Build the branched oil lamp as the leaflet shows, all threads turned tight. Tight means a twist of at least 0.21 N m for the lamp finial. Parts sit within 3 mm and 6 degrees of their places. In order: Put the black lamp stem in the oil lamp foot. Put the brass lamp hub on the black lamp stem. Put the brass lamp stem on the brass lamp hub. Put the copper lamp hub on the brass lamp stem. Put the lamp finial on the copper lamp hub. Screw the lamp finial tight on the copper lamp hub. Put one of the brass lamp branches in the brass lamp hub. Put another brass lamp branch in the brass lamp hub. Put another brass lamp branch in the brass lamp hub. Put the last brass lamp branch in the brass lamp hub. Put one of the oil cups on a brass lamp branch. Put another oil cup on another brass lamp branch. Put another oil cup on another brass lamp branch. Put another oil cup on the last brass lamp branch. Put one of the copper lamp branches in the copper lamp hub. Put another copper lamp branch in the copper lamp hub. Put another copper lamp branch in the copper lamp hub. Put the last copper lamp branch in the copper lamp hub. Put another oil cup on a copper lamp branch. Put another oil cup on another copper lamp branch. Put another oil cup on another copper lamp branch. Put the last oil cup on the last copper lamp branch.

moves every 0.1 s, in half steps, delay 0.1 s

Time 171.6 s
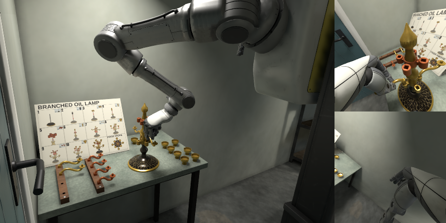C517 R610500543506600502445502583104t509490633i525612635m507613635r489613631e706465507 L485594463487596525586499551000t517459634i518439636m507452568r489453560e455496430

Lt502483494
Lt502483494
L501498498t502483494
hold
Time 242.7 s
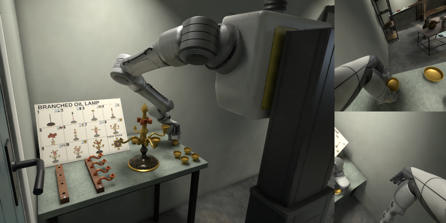C517 R561515560506600503431502572104t509490633i525612635m507613635r489613631e662480542 L517627533516597483430499429024t514480634i517426635m507453577r489457568e457521466

L500478497t501487498i501512497m500500497r500500497e497484503
L500484497t501487498m500500497r500500497e499492502
L501492496t501487498m500500497r500499497e500502500
Lt501487498m500500497r500499497
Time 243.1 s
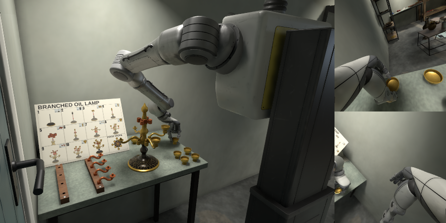C517 R561515560506600503431502572104t509490633i525612635m507613635r489613631e662480542 L517624533515597483430499429024t514480634i516426635m507453573r489456565e457518467

Lt501487498m500500497r500499497
L498494496t501487498m500500497
L491478495t501487498m500499497r500499498
L481460491t501487498
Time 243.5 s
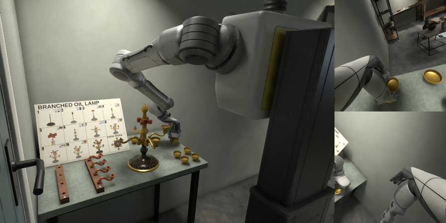C517 R561515560506600503431502572104t509490633i525612635m507613635r489613631e662480542 L517624532516597483430499429024t514480634i516426635m507453570r489455562e457518467

L459444483t501487498r500499499
L435436475500502500500t501487498m500499499r499499499e449468452
L410430466500504497500t501487498e437474432
L397426463498506496500t501487498e438486422
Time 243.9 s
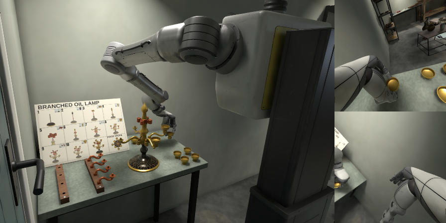C517 R561515560506600503431502572104t509490633i525612635m507613635r489613631e662480542 L507613529515597483429499429025t514480634i516426635m507451568r489454560e449511461

L388428461498506493500t501487498e442492417
L385430461498508493500t501487498e452492424
L385432461498508493500t501487498e461492432
L387432462498510496500t501487498e471484445
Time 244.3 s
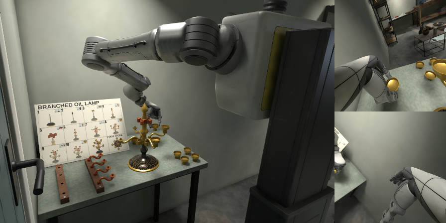C517 R561515560506600503431502572104t509490633i525612635m507613635r489613631e662481542 L484599522518597482426502432025t514480634i516426635m507451567r488454560e437507445

L391438463497510503500t501487498
L398442464499510507500t501487498
L416452469499510507500t501487498
L436466473499508507500t501487498
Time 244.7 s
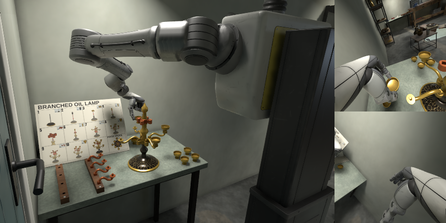C517 R561515560506600503431502572104t509490633i525612635m507613635r489613631e662480542 L461586514514597481422500438025t514480634i516426635m507451567r488454560e430500431

L467488477t501487498
L492502479t501487498e498496496
L502506486t501487498
Lt501487498
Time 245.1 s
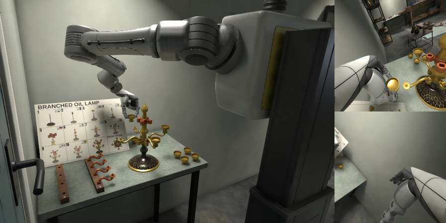C517 R561515560506600503431502572104t509490633i525612635m507613635r489613631e662480542 L456585511512597481421498439025t514480634i516426635m507451567r488454560e429499429

Lt501487498
Lt501487498
Lt501487498
L503498497t501487498
L509498489t501487498
L520500475t501487498
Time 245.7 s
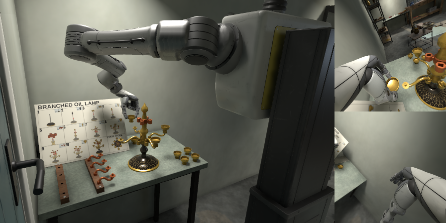C517 R561515560506600503431502572104t509490633i525612635m507613635r489613631e662480542 L457585510512597480420498439025t514480634i516426635m507451567r488454560e429499429

L527500466498500499500t501487498
L526502464t501487498
L520502475t501487498
L512506484t501487498
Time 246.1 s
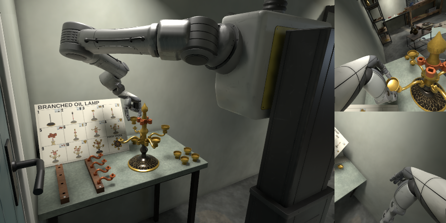C517 R561515560506600503431502572104t509490633i525612635m507613635r489613631e662480542 L462586504512597480420498439025t514480634i516426635m507451567r488454560e428498423

L507508492t501487498
L504514495t501487498
L501514498t501487498
L501514498t501487498e504510511
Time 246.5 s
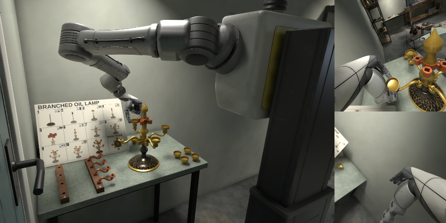C517 R561515560506600503431502572104t509490633i525612635m507613635r489613631e662480542 L462589503513597480420498439025t514480634i516426635m507451567r488454560e428499423

L501510498t501487498e504508511
Lt501487498e502504507
Lt501487498
L501498498t501487498
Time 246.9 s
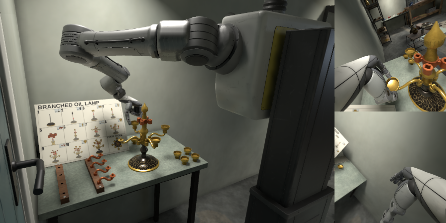C517 R561515560506600503431502572104t509490633i525612635m507613635r489613631e662480542 L462591503513597480421498439025t514480634i516426635m507451567r488454560e428500424

Lt501487498
Lt501494499i501506499
Lt500501500i500501500
L503496497i500499500
hold
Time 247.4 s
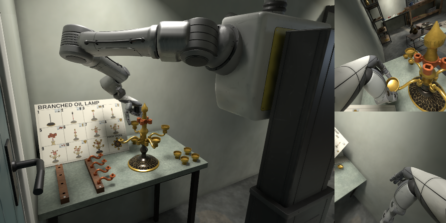C517 R561515560506600503431502572104t509490633i525612635m507613635r489613631e662481542 L462591503513597480420498439027t513481634i516426636m507451567r488454560e428500424

L501490498t500501500i500499500
L503478503i500499500
L506470511500502500500t499505500i500495500m500500501r500500501
L513472522500506500500t499507500i500489500m500501506r500502505
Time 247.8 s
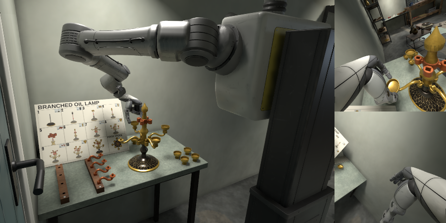C517 R561515560506600503431502572104t509490633i525612635m507613635r489613631e662481542 L462588504513597480420498440029t513482634i516424636m507451567r488454560e428499424

L518482531499522502500t499507500i500488500r501503507
L521496540493548505500t499503500m500500506r501503507e535518594
L523512544487572512500t500499500m499500506r501501506e559526634
L526524546483586522500m499501506r500500504e581526656
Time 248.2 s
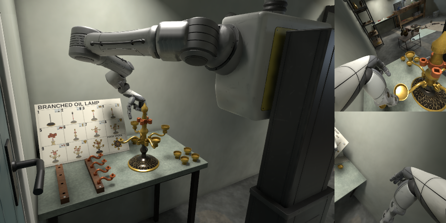C517 R561515560506600503431502572104t509490633i525612635m507613635r489613631e661481542 L465586510506597475409495459041t512489634i516412636m507452574r489457567e431500433

L527532545485594529500e595526650
L525536538488598535500m500501503r500500502e600526632
L519538530494602532500r500500501e594526606
L511542523497604521500e582524580
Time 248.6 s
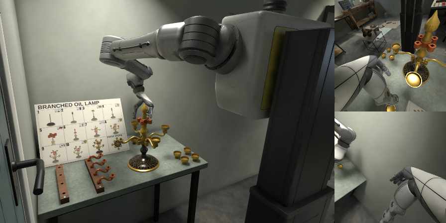C517 R561515560506600503431502572104t509490633i525612635m507613635r489613631e662480542 L468593519469592474406475524039t512487634i516411635m506453580r489457571e447504461

L504546522498604509500e569530558
L497552519494604495500e560536544
L494554516488604489500
L490556515482602487500
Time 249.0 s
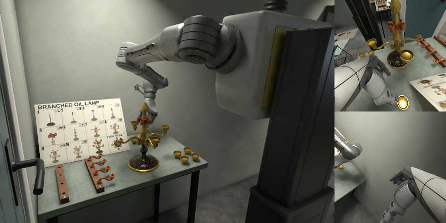C517 R561515560506600503431502572104t509490633i525612635m507613635r489613631e662480542 L468604526459591503453476585039t512487634i516411635m506453580r489457571e463511474

L487558512481598491500
L484556510486588495500
L485552505492570501500e523528507
L485544502497546500500
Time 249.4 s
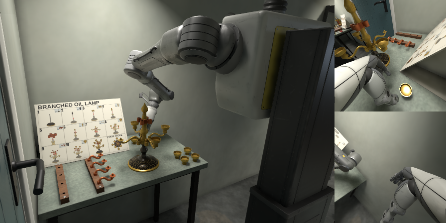C517 R561515560506600503431502572104t509490633i525612635m507613635r489613631e662480542 L466614529468594514505487599039t512487634i516411635m506453580r489457571e469518477

L489530501500524500500
L493514499502510501500
hold
hold
